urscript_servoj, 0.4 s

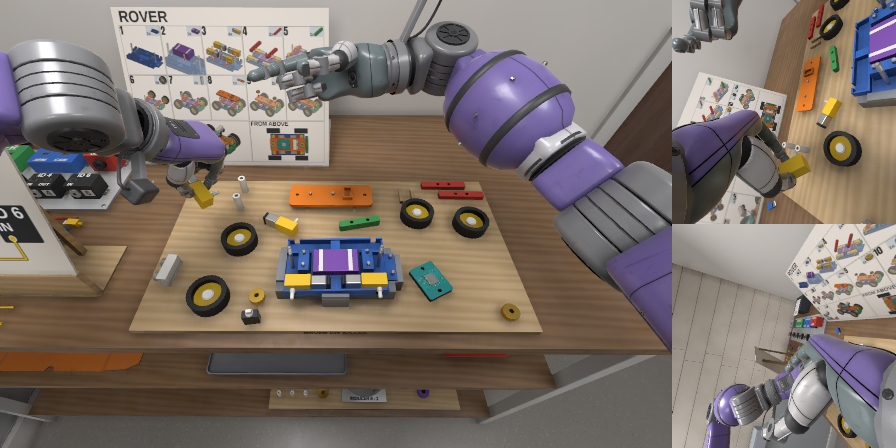R joints 96 19 -53 61 139 -73 37, 542 64 1093, -72 67 20, 58 73 -35, 52, tips 15 1 124, 15 92 125, 7 44 75, -10 41 66. L joints 143 58 -122 120 59 -51 27, 529 211 926, 18 34 -92, -76 64 9, 5, tips 15 -31 124, 17 -59 126, 7 -44 63, -10 -43 56. Torso joints 379. Base. Head 0 50. Camera 179 0 1254, 64 0 -77, 0 -100 0
servoj([1.6757, 0.3316, -0.9245, 1.0729, 2.4253, -1.2658, 0.6482]) # right
rq_move(118) # right
set_thumb([0.015, 0.001, 0.124]) # right
set_index([0.015, 0.092, 0.125]) # right
set_middle([0.007, 0.044, 0.075]) # right
set_ring([-0.010, 0.041, 0.066]) # right
servoj([2.5041, 1.0052, -2.1343, 2.0993, 1.0364, -0.8988, 0.4717]) # left
rq_move(241) # left
set_thumb([0.015, -0.031, 0.124]) # left
set_index([0.017, -0.059, 0.126]) # left
set_middle([0.007, -0.044, 0.063]) # left
set_ring([-0.010, -0.043, 0.056]) # left
set_torso([0.379])
set_base([0.000, 0.000, 0.0000])
set_head([0.0010, 0.8736])

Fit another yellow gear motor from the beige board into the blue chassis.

servoj([1.6737, 0.3315, -0.9247, 1.0716, 2.4254, -1.2665, 0.6463]) # right
rq_move(119) # right
set_middle([0.007, 0.044, 0.074]) # right
set_ring([-0.010, 0.041, 0.065]) # right
servoj([2.5362, 1.0387, -2.0987, 2.1760, 1.0212, -0.8892, 0.1936]) # left
rq_move(255) # left
set_thumb([0.020, -0.058, 0.113]) # left
set_index([0.021, -0.032, 0.112]) # left
set_middle([0.007, -0.046, 0.062]) # left
set_ring([-0.010, -0.043, 0.055]) # left
set_torso([0.380])
